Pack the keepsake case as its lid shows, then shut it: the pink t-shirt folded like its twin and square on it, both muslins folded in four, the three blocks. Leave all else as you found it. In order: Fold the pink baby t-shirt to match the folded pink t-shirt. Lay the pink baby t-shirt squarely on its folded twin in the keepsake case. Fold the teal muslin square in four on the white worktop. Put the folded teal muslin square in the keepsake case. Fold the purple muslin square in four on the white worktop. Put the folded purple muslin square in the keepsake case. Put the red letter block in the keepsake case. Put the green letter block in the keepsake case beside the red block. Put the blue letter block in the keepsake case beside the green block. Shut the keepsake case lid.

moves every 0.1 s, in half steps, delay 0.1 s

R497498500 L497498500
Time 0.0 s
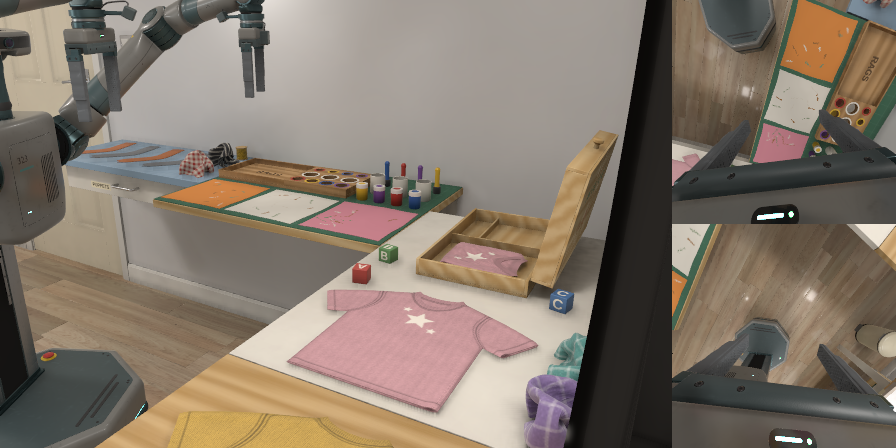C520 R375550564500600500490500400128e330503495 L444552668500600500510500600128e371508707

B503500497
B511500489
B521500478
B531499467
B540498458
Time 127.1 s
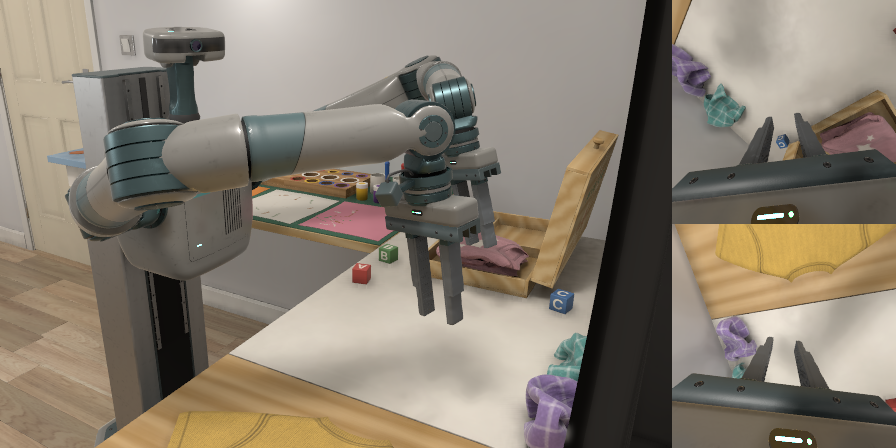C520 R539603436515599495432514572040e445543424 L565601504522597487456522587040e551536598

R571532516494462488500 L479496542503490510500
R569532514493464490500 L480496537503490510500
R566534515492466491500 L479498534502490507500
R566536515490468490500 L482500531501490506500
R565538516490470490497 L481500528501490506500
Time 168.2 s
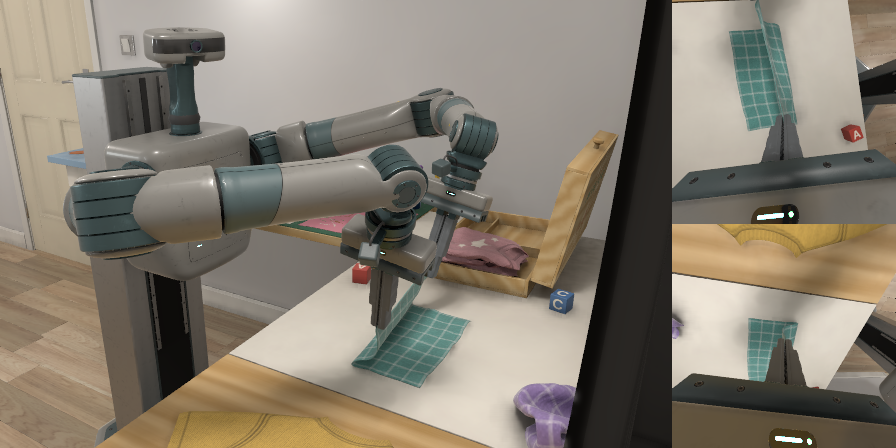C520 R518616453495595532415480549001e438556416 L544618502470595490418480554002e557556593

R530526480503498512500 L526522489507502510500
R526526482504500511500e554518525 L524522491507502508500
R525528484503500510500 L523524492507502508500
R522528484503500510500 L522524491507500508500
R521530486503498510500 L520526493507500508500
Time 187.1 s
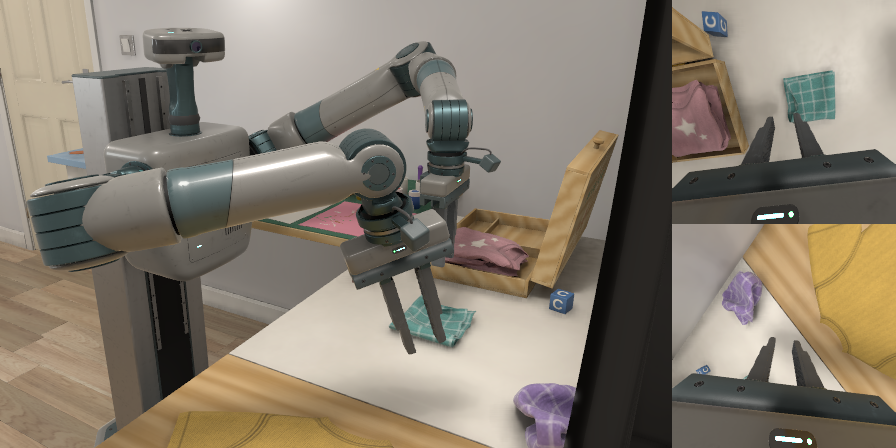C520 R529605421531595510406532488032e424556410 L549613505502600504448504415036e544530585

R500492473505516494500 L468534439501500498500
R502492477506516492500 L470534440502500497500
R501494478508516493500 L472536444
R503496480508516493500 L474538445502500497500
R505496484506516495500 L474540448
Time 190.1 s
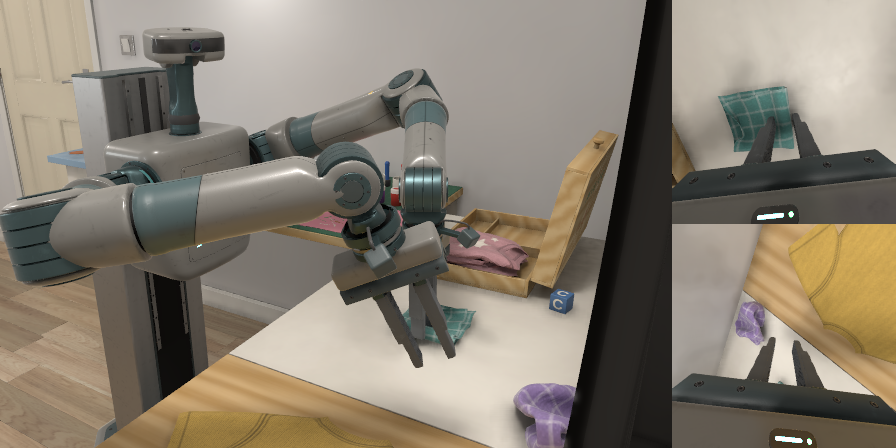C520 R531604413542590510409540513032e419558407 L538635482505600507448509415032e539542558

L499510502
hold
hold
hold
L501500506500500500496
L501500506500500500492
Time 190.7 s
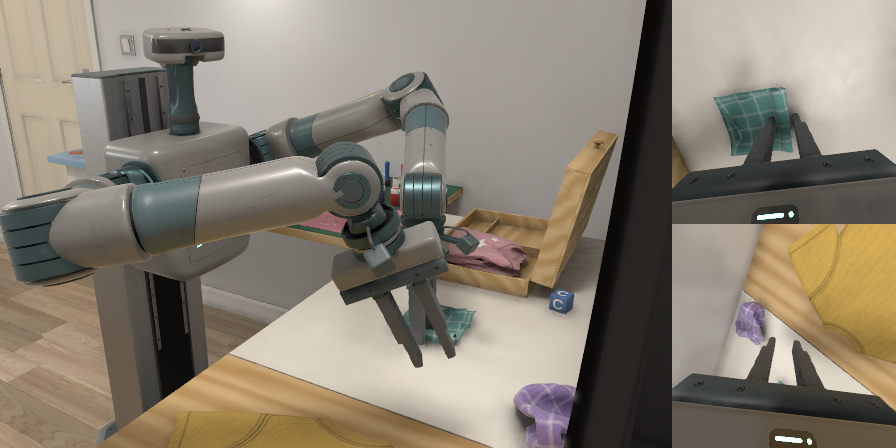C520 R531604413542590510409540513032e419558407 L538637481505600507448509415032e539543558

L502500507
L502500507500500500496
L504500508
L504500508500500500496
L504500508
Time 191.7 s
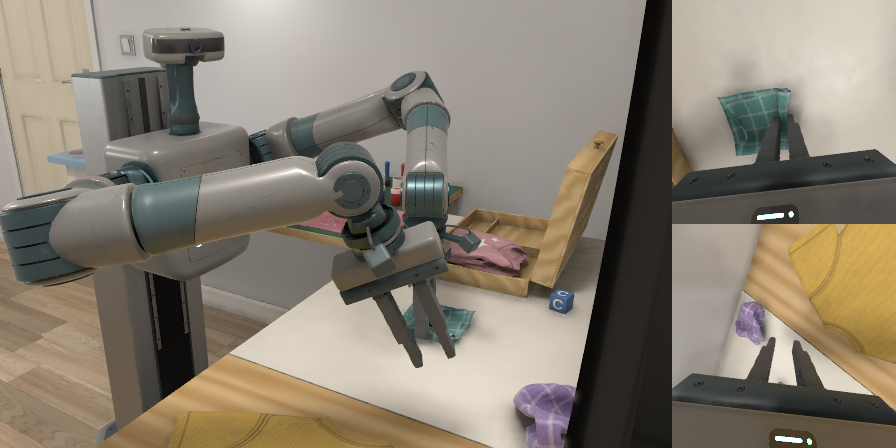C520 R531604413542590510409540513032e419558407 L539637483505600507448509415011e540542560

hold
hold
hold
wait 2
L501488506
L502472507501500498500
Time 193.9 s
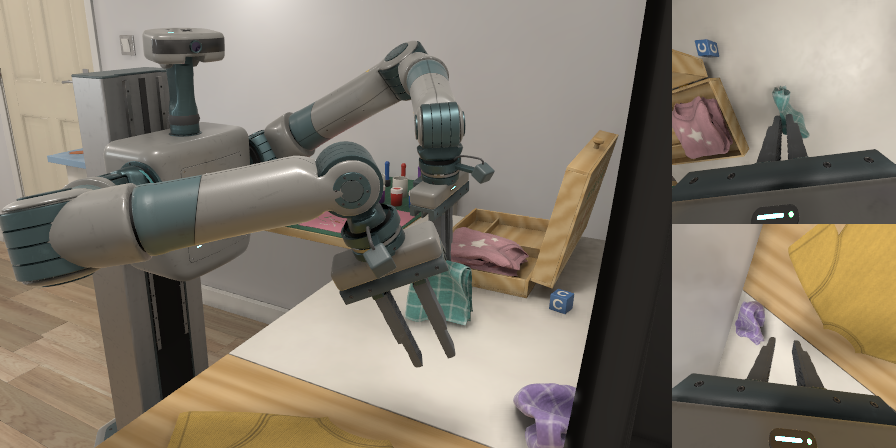C520 R531604413542590510409540513032e419558407 L548608498509599514438517423010e538527572

L533458550504520495500
L538458553502524494500
L541456558502526494500
L543458562502526494500
L548458566502526494500e509484564
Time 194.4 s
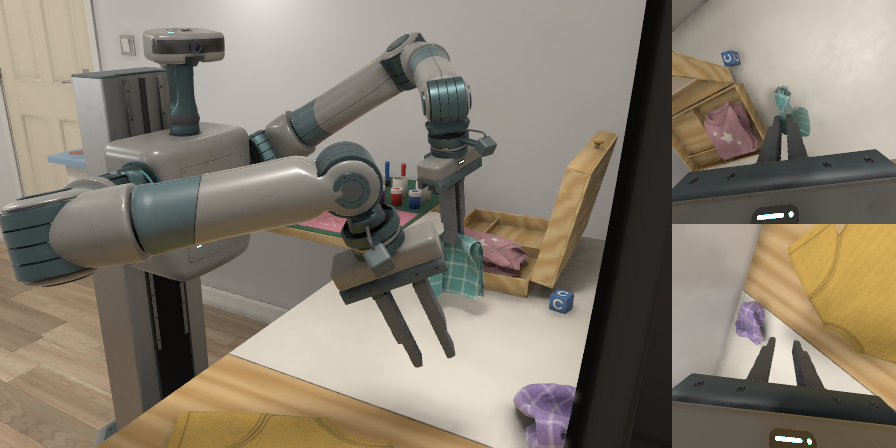C520 R531604413542590510409540513032e418558407 L557599509515598514427520435010e540523585

L550460567502526494500
L553464570502526494500
L553468572502526494500
L553474572502526494500
L553480572502526494500
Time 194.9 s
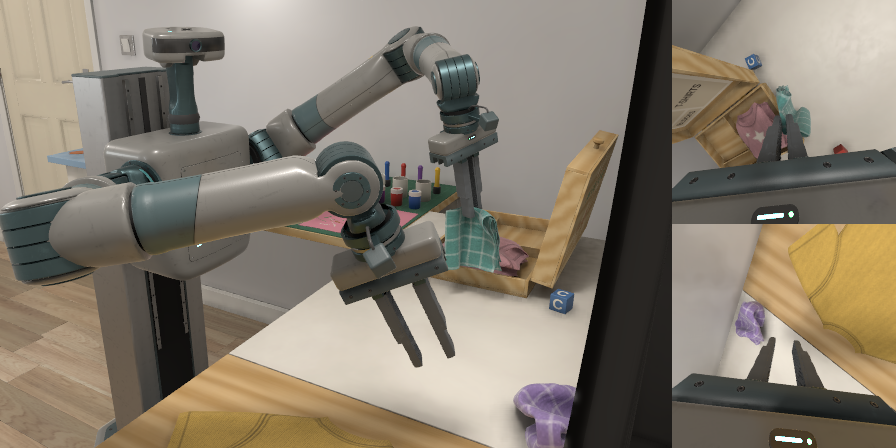C520 R531604413542590510409540513032e418558407 L568591523522597511416524451010e542522601

L553486570502526494500
L554490568500526493500e509512572
L554496568500526493500e506514572
L556498569502528491500
L557498570502528491500
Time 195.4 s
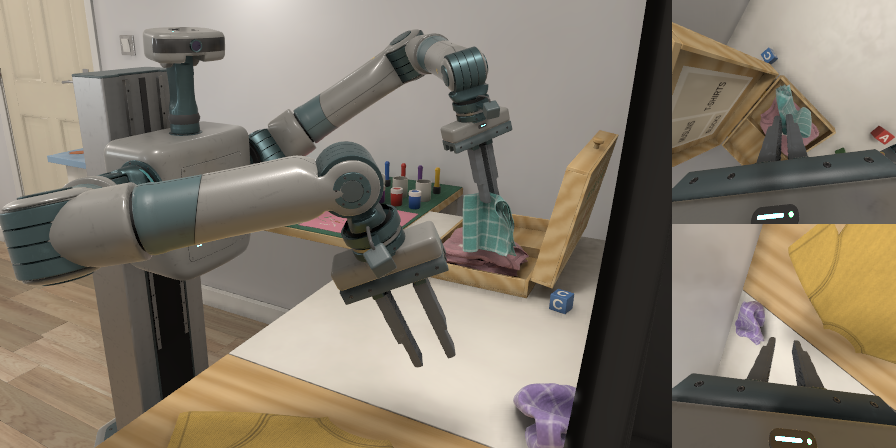C520 R531604413542590510409540513032e418558407 L580590538529596507409529469010e544524617

L559498572502528491500
L560500573502528491500
L560500573502528491500
L562500571502528491500
L560500570502528491500e498530569
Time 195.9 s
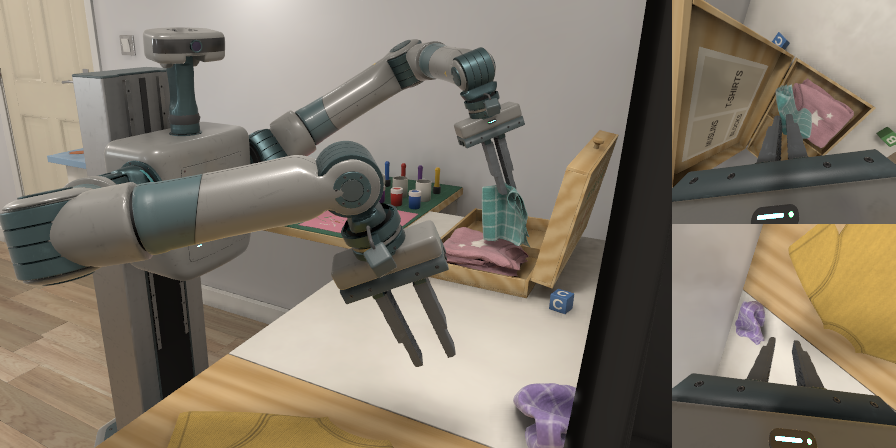C520 R531604413542590510409540513032e418558407 L594590553535594501407535489010e545531635

L561500568502528491500e496530565
L558500566502528491500e494530561
L556502565502528491500
L553502560502528491500
L551502556502528491500
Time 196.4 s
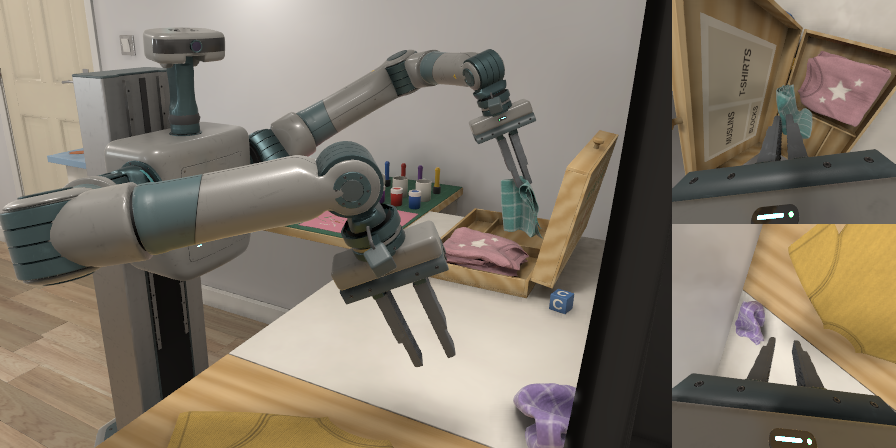C520 R531604413542590510409540513032e419559407 L607591567540591493409541510010e544538649

L546504552500526490500
L544508551498524489500
L541514548498522489500
L541518546497522490500
L540524543497522490500e492536541
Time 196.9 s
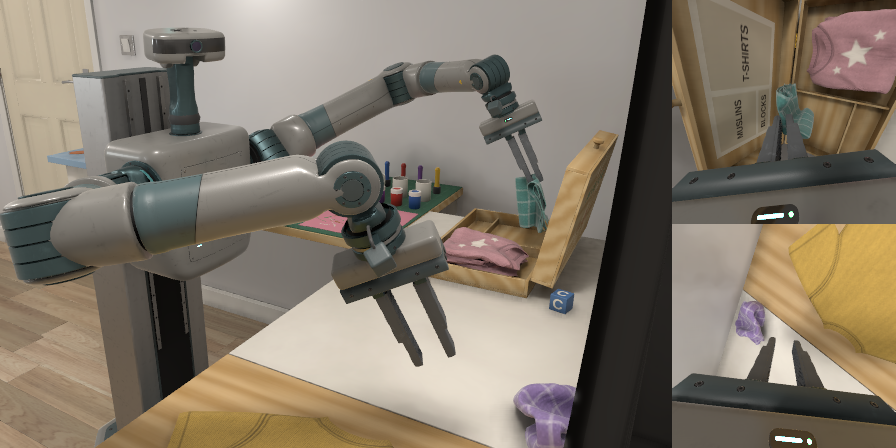C520 R531604413542590510409540513032e419558407 L617593578545588485416547526010e542546660

L539530542497522490500e491536538
L537534540496522489500
L535538536496522489500
L534538535497522490500
L530538530497522490500
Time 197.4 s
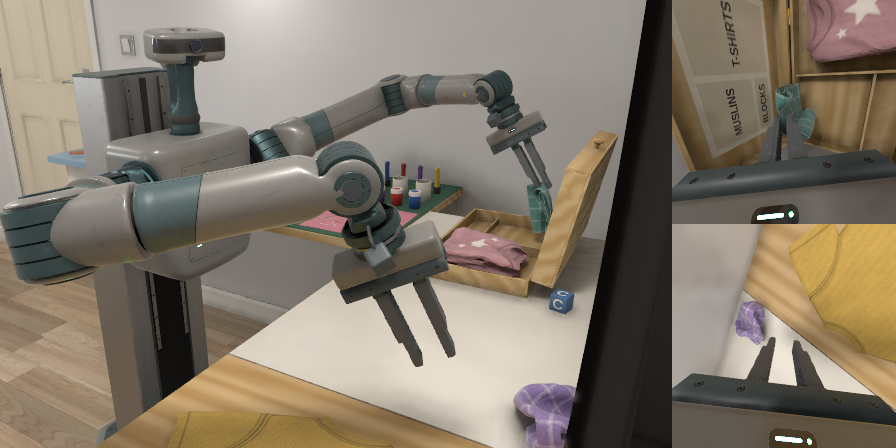C520 R531604413542590510409540513032e419558407 L626601586547584475425554538010e540555669

L519526522
L509512512499508494500
hold
hold
hold
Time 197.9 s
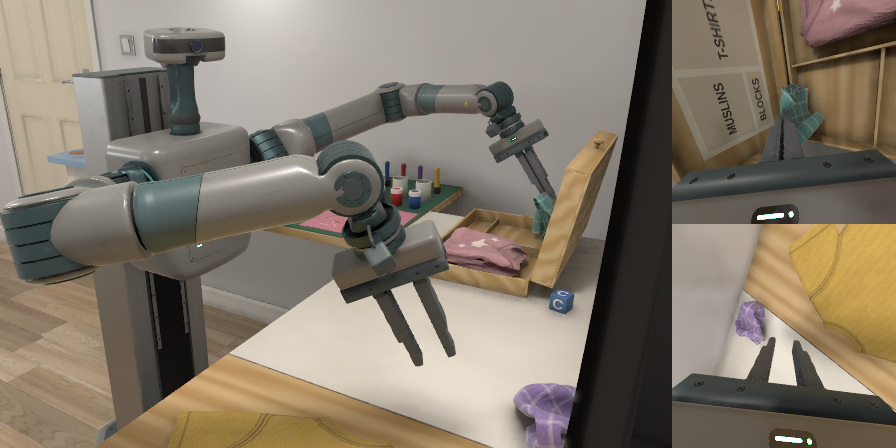C520 R531604413542590510409540513032e419558407 L629605589548582471430557543003e539559672

hold
hold
L495496496
hold
hold
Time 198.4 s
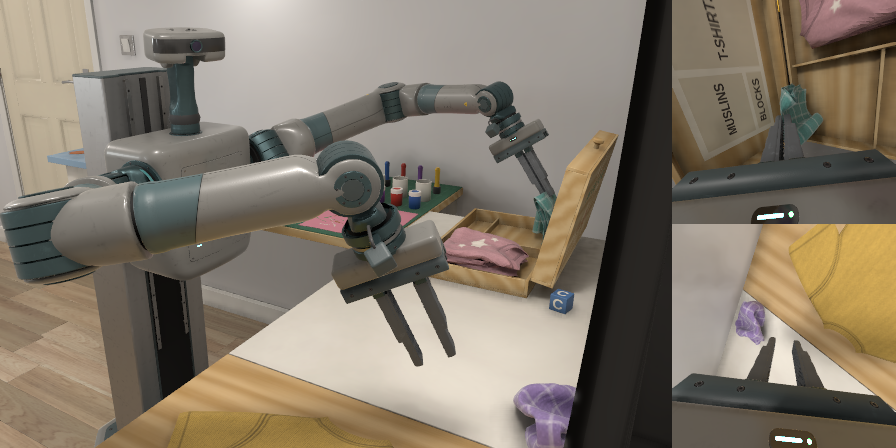C520 R531604413542590510409540513032e419558407 L628605589548582471430557543003e539559672

hold
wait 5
L498510499498500496500
L498522499494500491500
L497528500492500487500
L496526502491500486500
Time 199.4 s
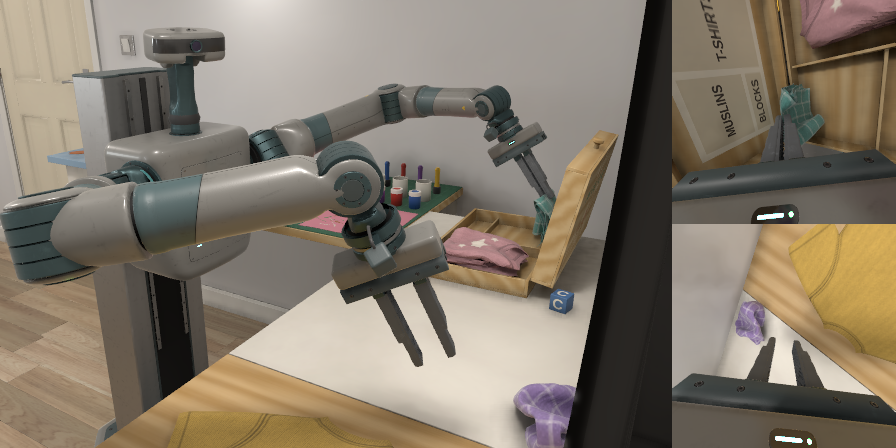C520 R531604413542590510409540513032e419558407 L628608588552580469432560541003e538561674

L491522506491500488500
L484516508493500492500
L476514512496500495500
L472512514496500495500
L468512516
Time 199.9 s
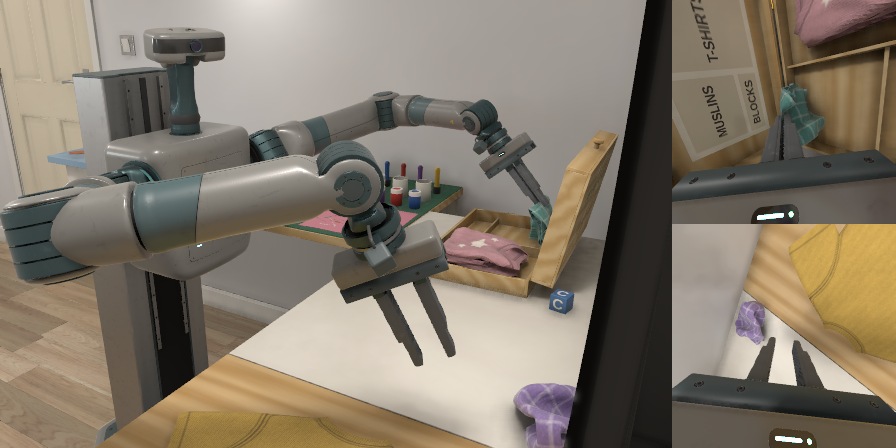C520 R531604413542590510409540513032e419558407 L625612590557575465436566539003e534567681

L467512520
L464512521
L464512521
L466512519
L466514519
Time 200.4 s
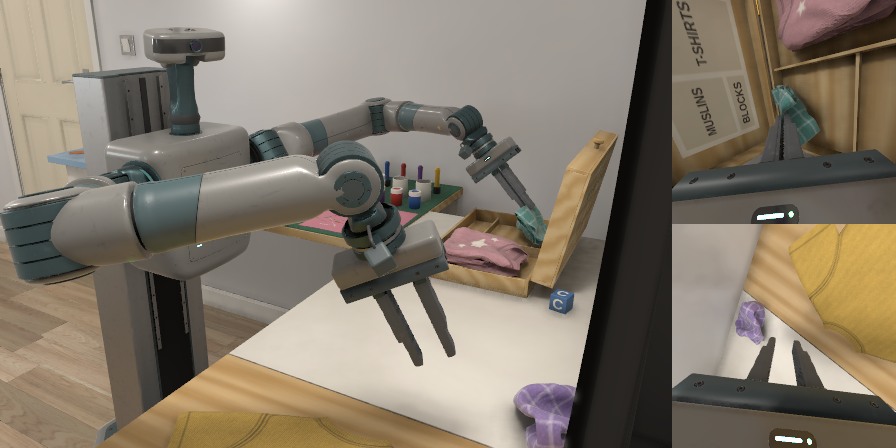C520 R531604413542590510409540513032e419558407 L618615595557574465436567538003e529572687

L467516518502502501500
L467520518
L470524517502500504500
L471528516502500504500
L475528514502500504500
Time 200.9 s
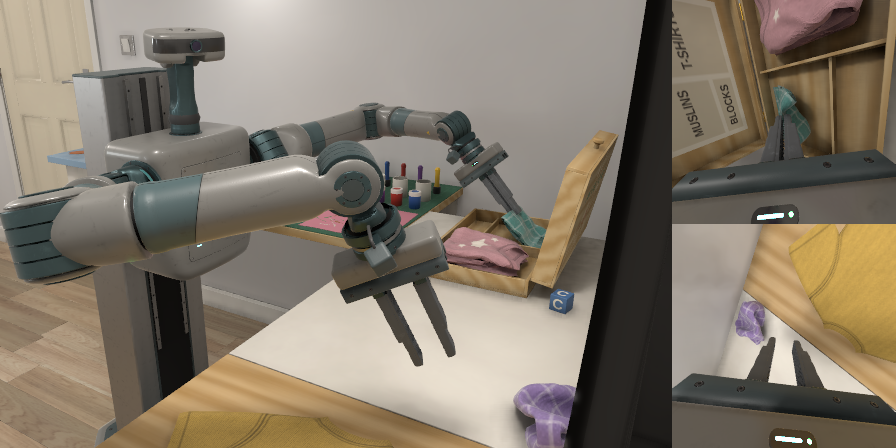C520 R531604413542590510409540513032e419558407 L612621599556575466436566539003e525576691

L478526513502500504500
L480524510
L483522510503500502500
L484522508503500502500
L487520508502500504500
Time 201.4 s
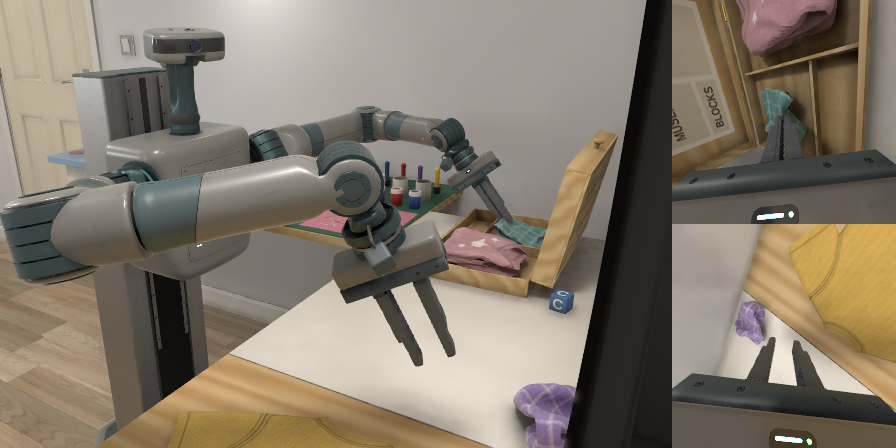C520 R531604413542590510409540513032e419558407 L608626601554577467434564540003e523578693

L489518504502500504500
L492516504
hold
hold
hold
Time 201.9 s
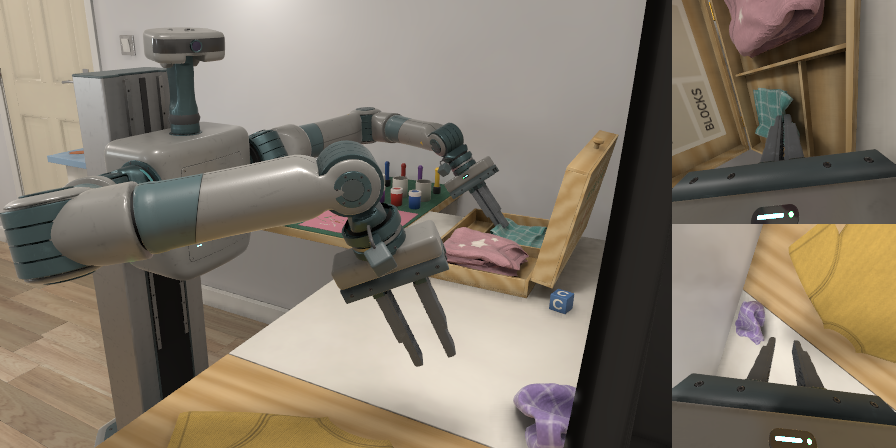C520 R531604413542590510409540513032e419558407 L607630602553578468433562541003e522579694

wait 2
L502500497
L506502495
L509502492
L509502492
L509500494
L509500494e512486487
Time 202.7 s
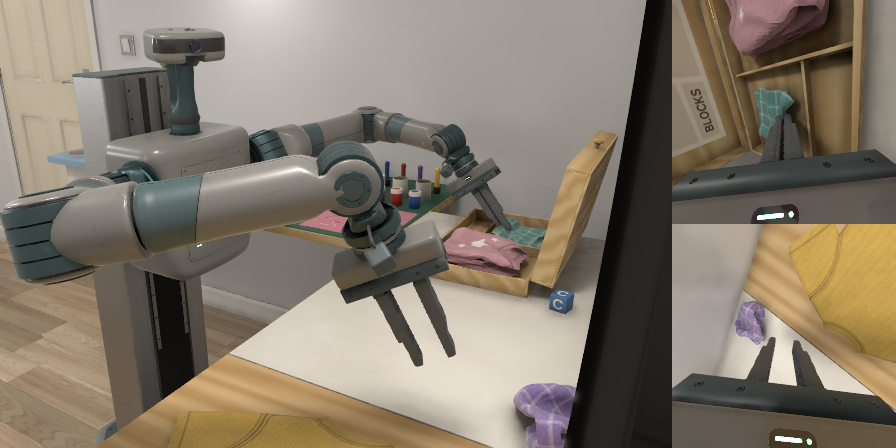C520 R531604413541590510409540513032e419558407 L608631600553578468433562541003e524578692

L510500493
L510500493500500500500
L510500493
L509502494
L505500496
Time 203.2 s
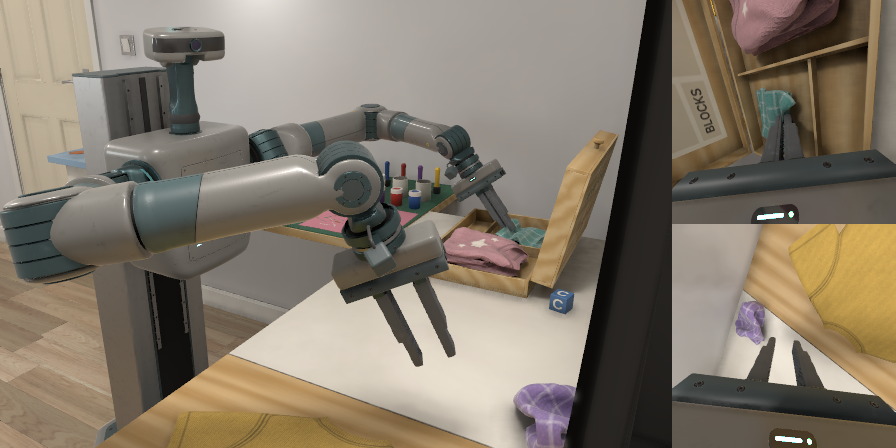C520 R531604413542590510409540513032e419558407 L611631599553579468433562541003e526576690

hold
hold
hold
L498498499502500504500
L498496499506500509517
L498494499509500512500
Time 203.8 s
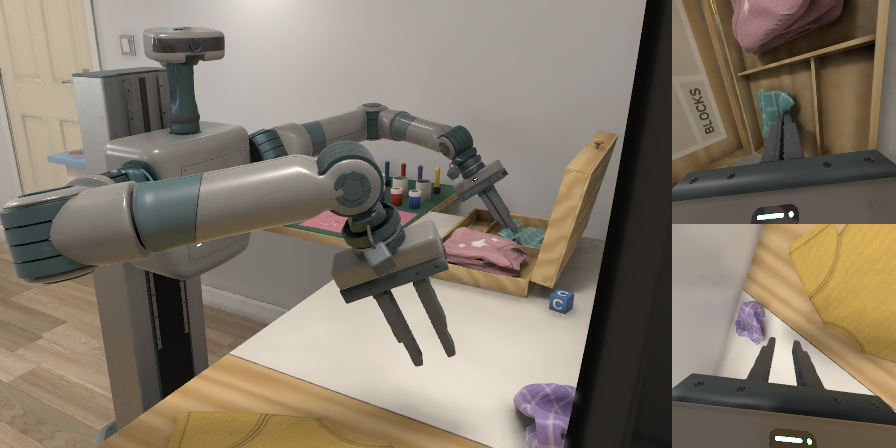C520 R531604413542590510409540513032e419558407 L612631599551580469431560541008e527575689

L500490500509500512522
L499488502508500513500
L497484500508500513500
L494482501509500514500
L490478503512500517500
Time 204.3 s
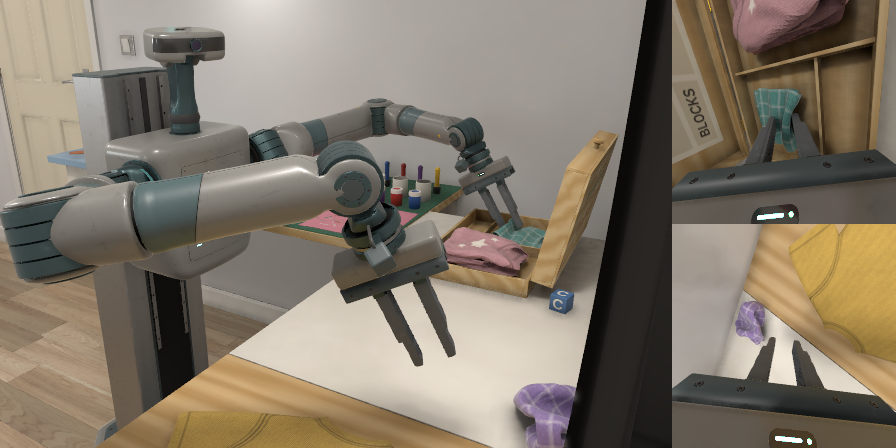C520 R531604413542590510409540513032e419558407 L612629599543587474426550545030e531571684

L489472504513500520500
L488466506513500520500e524462465
L489462504511500518500e521458466
L492460504510500517500
L494456501510500517500
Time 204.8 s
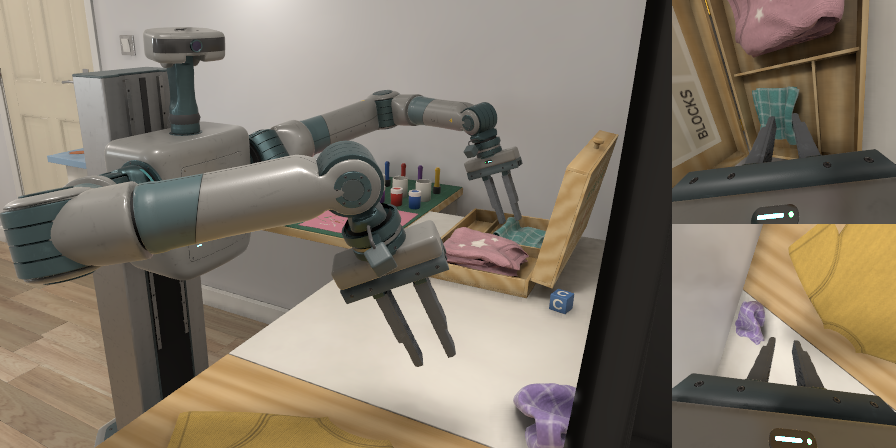C520 R531604413542590510409540513032e419558407 L610623600530594482420535549030e535563678

L496454502510500517500
L497450500511500516500
L497450500509500514500
L497462500507500510500
L497478500
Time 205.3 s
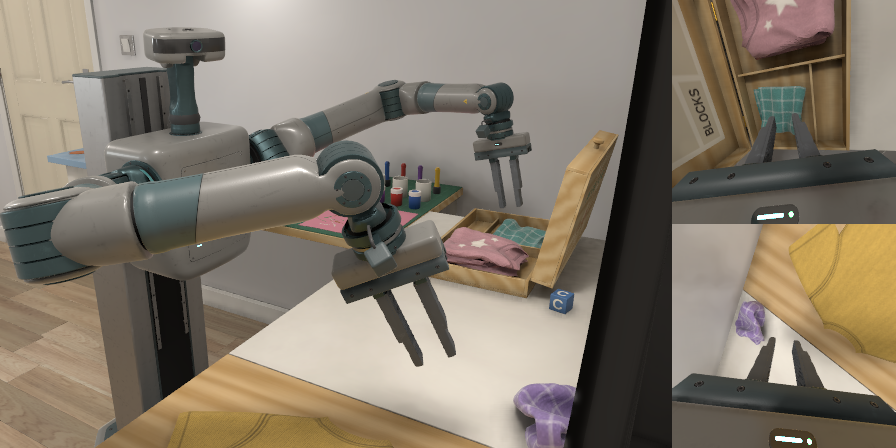C520 R531604413542590510409540513032e419558407 L610613600519598488417522551030e539556671

L497492500
hold
hold
R505504504500504497500 L480472470
R511508508498506496500 L462446437500500500504
R514512511498508496500 L449428412e513448452
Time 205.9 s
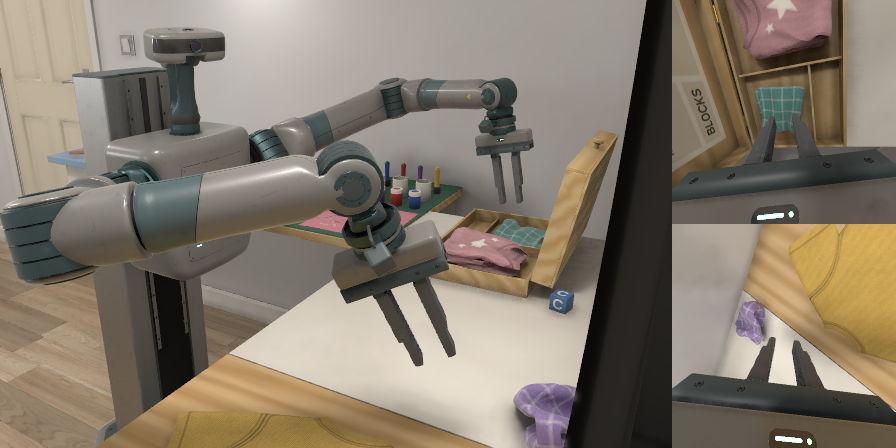C520 R531604414542590509410541514032e419559407 L608610597518598489417521551031e540554668

R514512511498510496500 L443430405
R514512511498510496500 L445442404
R516512512498510496500 L445458404
R516512512496510495500 L447476400497502500500
R516512512499510494500 L447490398496506499500e516470442
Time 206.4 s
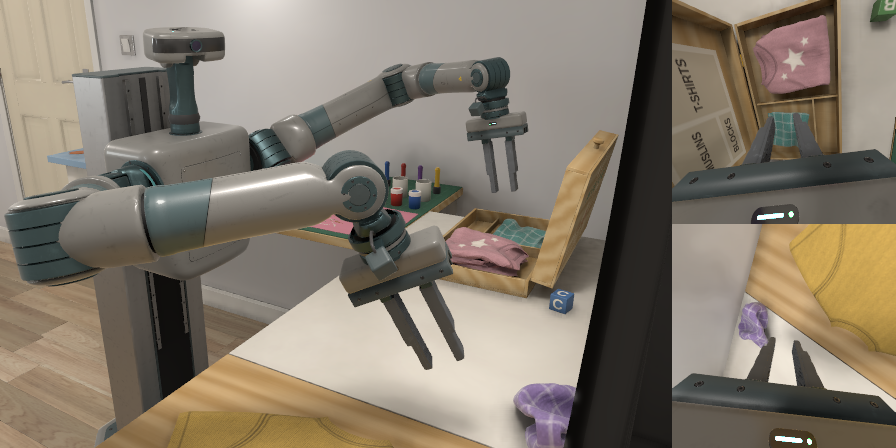C520 R535607416545589505412543520032e420559408 L597598577518598489417521551034e543544657

R514512511499510494500 L447496393493510500500e516472439
R514512511499510494500 L447498390493510500500
R514512511499510494500e506502502 L448498389493510500500
R514512511499510494500e508498503 L449498387493510500500
R516510509499510494500 L453498385493512500500
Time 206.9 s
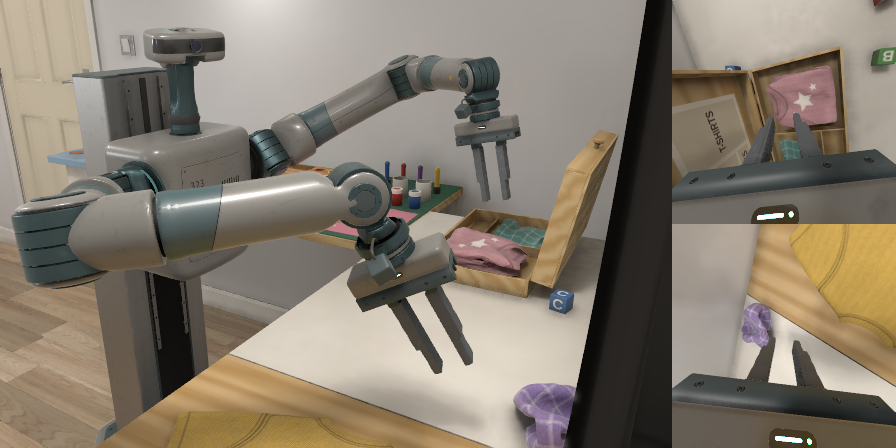C520 R539610418549587500416547526032e421559408 L586597553518597484420524555034e546538643

R514510511499510494500 L455496386493512500500
R514510511499510494500 L459498387492510501500e515486416
R514514511500510493500 L463498390492510501500e512486417
R516514509500510493500 L466498395493510500500
R516514509499508494500 L471498398491510498500
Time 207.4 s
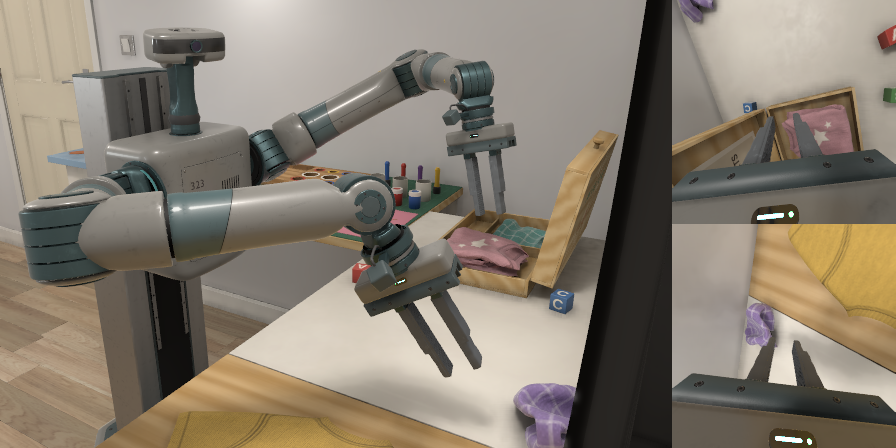C520 R542613420553585496420551532032e423560408 L577597528516596478425526560034e549534625

R516514509499510494500 L477500403490512497500
R516514509499510492500 L483504405487512498500
R516516512499510492500 L489510407485512496500
R516516512499510492503 L495516406484512495500e510518440
R517516510500512493500 L502522407484512495500
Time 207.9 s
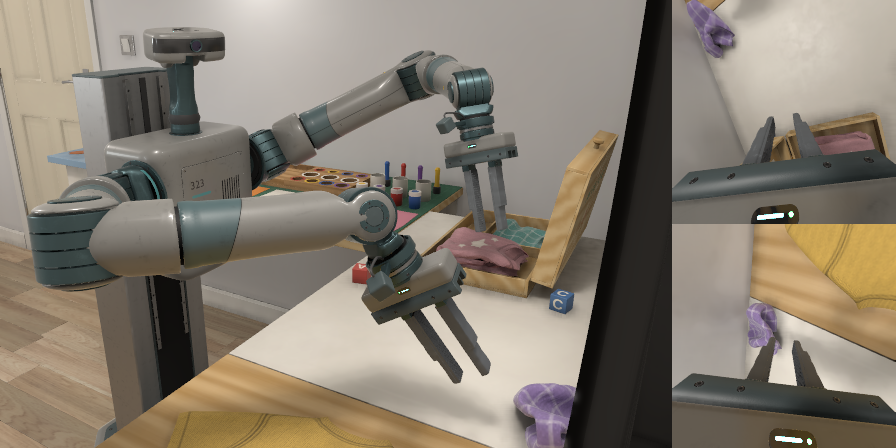C520 R546617422556582492426555538032e425562409 L573598507515594469430532564034e551536611

R517518510502512491500 L508528406484512495500
R517518510502510491500 L512530407485512496500
R517520510499510492500 L517534408485512496500
R518520509499510492500 L523536410484512495500
R517518510500510493500 L525536416485510494500
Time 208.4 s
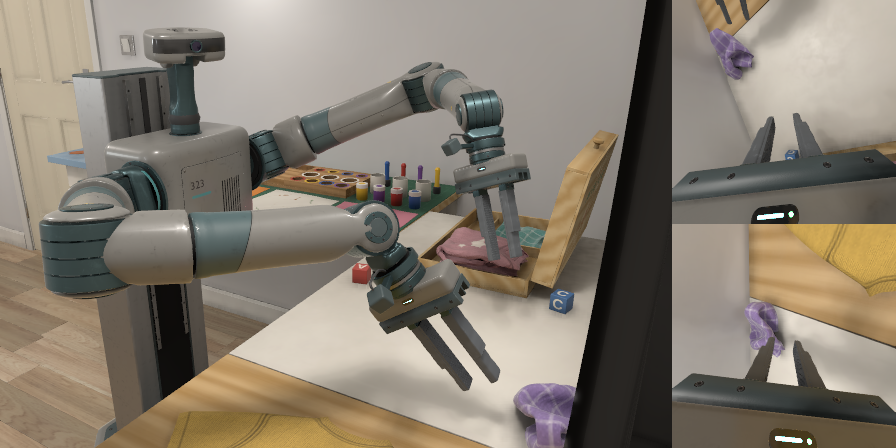C520 R550621424560579487432559544035e428564409 L575605486514590458437541566034e554543598

R511512508502508494500 L518526443489508494500
hold
L500500493
R498496503498500499500
R499496502
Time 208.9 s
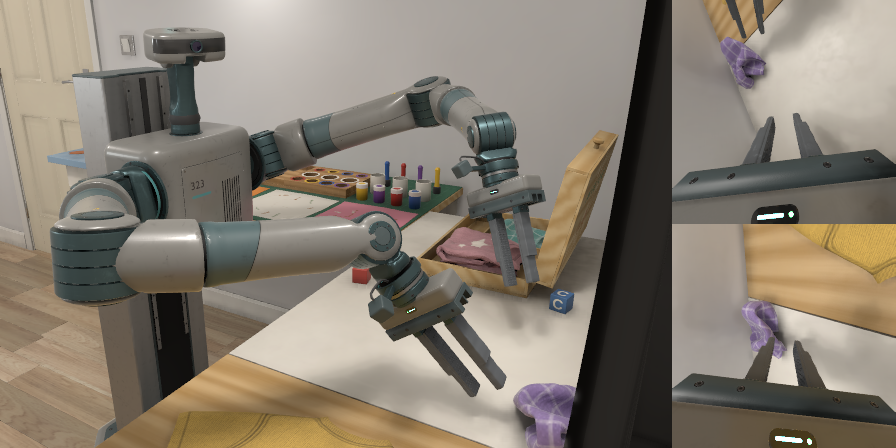C520 R552624425562577485436561547035e429566409 L578610477514587452441546567034e554548593

hold
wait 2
L499498504
hold
L499498504
L499498504
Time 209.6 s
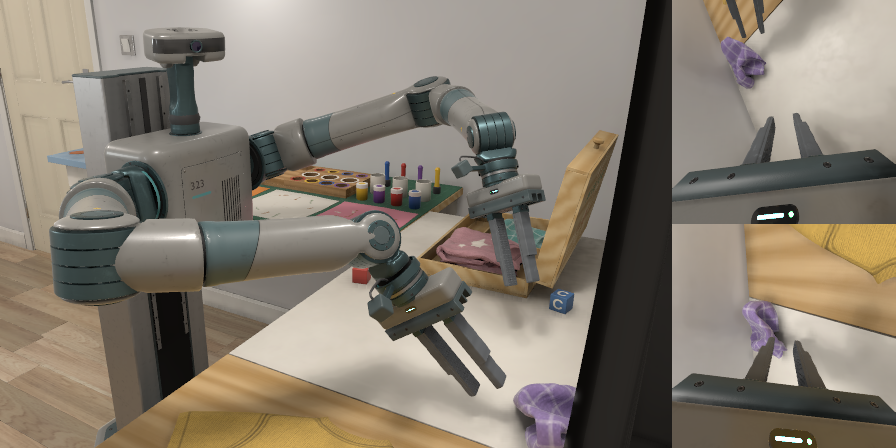C520 R552624425562577485436561547035e429566409 L579610477514587452441546566034e555548594

hold
hold
hold
R508494516500514507500 L489492524500498503500
R517492530498526516500 L481488546504496505500
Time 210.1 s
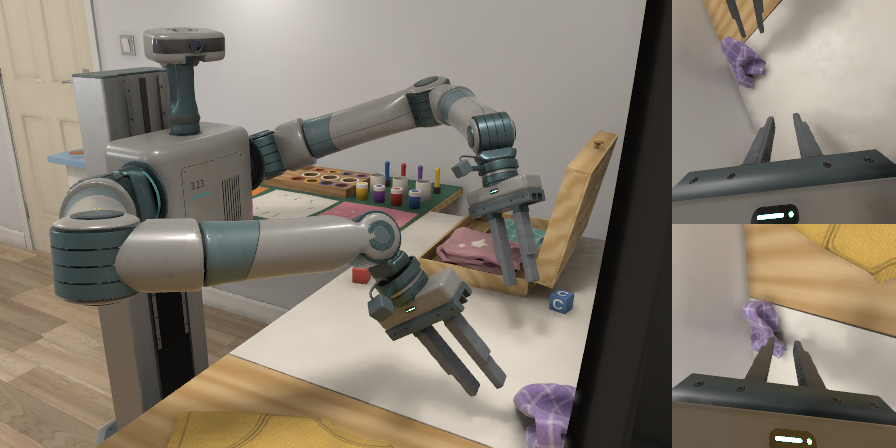C520 R552624425561577484437561548035e430565410 L578610478514587453441546566034e555547595

R526488542497536520500 L474482561504494508500e499482544
R526488542498540523497 L475484564504494508500e498480546
R524490535498540523500 L473484560504494508500
R518494529498540523500 L474484558505494506500
R516496522496540522500 L475484554505494506500
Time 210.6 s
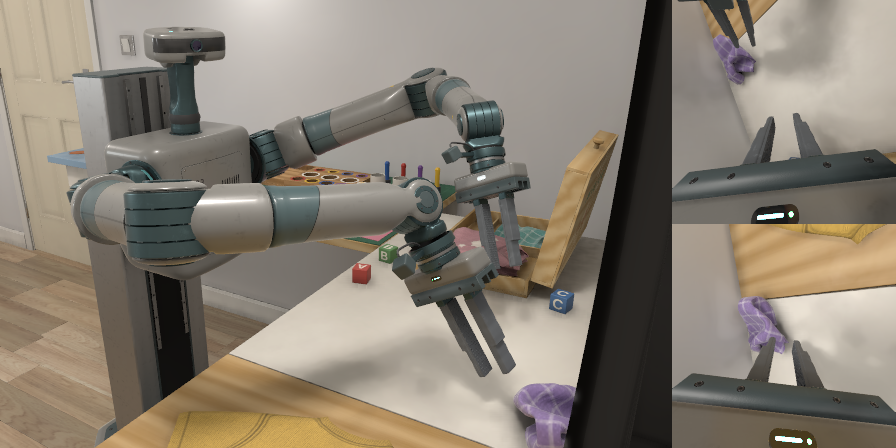C520 R558622433541586468443551565032e451558423 L573606491512589456436541565034e554543605

R512496517497540520500 L474484551505494506500
R512498511501534516500 L476486549505494506500
R511504506503526510500 L475486546506494505500
R510512500506520505500 L475486546506494505500
R510516497508518503500 L475486544506494505500
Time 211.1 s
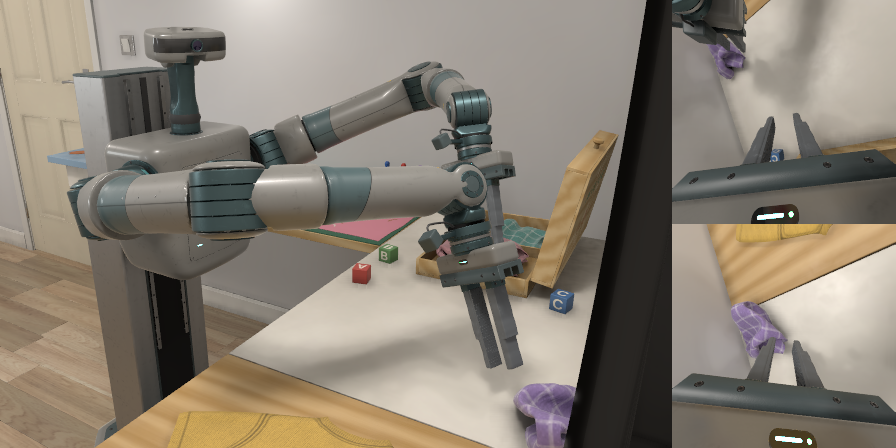C520 R561623435522590462455544578032e465557434 L568604501510591460431536563034e553540614

R511520496508518503500 L474486541506494505500
R514524495508518503500 L477486538506494505500
R514526495508518503500 L480488533505494504500
R512524494506518502500 L482490527505494504500
R508524493503512502500 L486492522
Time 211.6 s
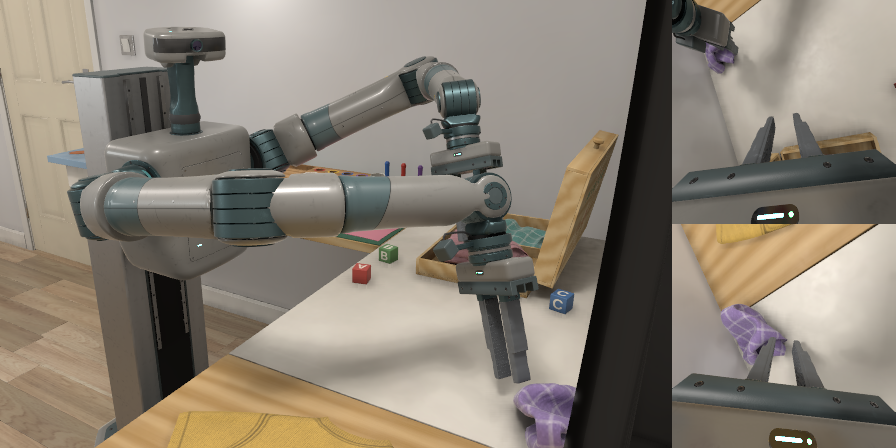C520 R564628434515592465465538586032e471561439 L564601509509593463427531561034e552538619

R506522492502506501500 L488494516e495492506
R504520488 L490494513
R503520490 L490494510
R502522487 L491496508
R501520488 L494498505
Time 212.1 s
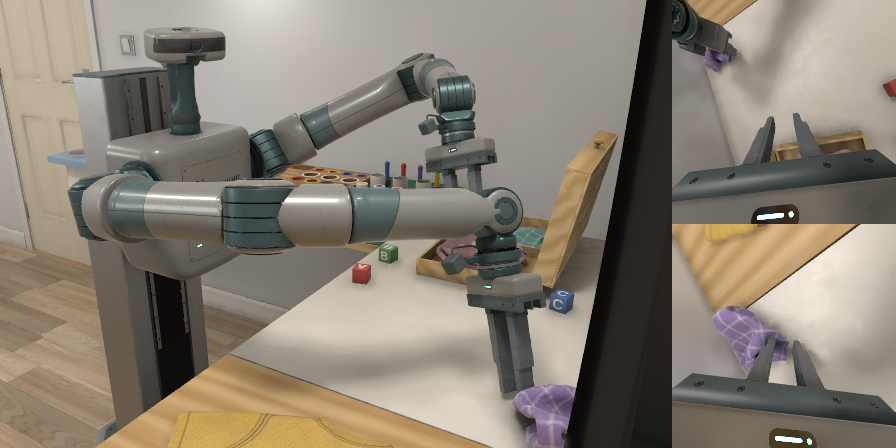C520 R566633431513593465467537587032e473565440 L562600512509593464427530561034e551536621

R500514490
hold
L497498500
hold
hold
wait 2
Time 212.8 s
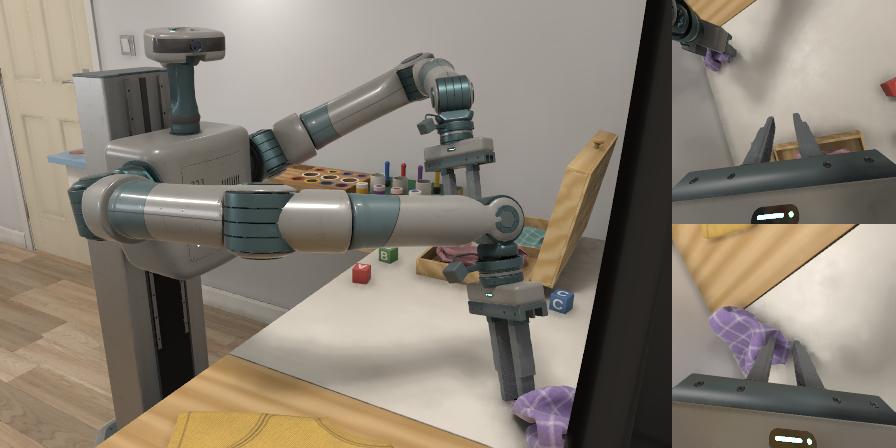C520 R566635431513593466467537587032e473566440 L562600513509593464427530561034e551536622

L498498496
hold
hold
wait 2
R499504494498500499494
R499504494498500499489
